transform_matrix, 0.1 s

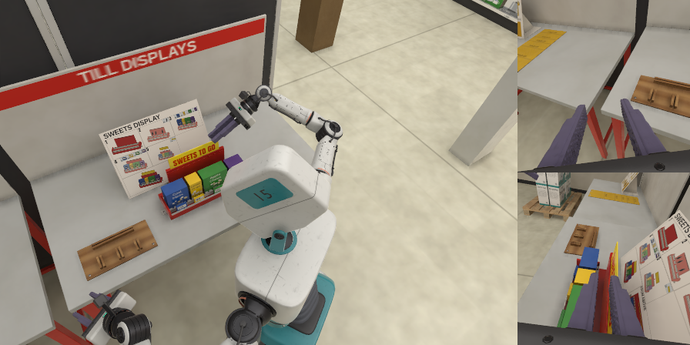R 495 -326 1121, 44 75 -50, 86 -50 1, 17. L 477 379 1087, 82 0 -57, 0 -100 0, 51. Base. Camera -47 448 2108, 25 -56 -79, -89 -46 5
right matrix: 0.243 0.865 0.439 0.495 0.438 -0.502 0.746 -0.326 0.865 0.011 -0.501 1.121; gripper: 0.017
left matrix: 0.574 -0.002 0.819 0.477 0.001 -1.000 -0.003 0.379 0.819 0.002 -0.574 1.087; gripper: 0.051
base: 0.000 0.000 0.000

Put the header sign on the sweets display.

right matrix: 0.251 0.865 0.434 0.462 0.434 -0.502 0.748 -0.347 0.865 0.001 -0.502 1.135; gripper: 0.057
left matrix: 0.575 0.001 0.818 0.478 0.001 -1.000 0.000 0.380 0.818 0.001 -0.575 1.087
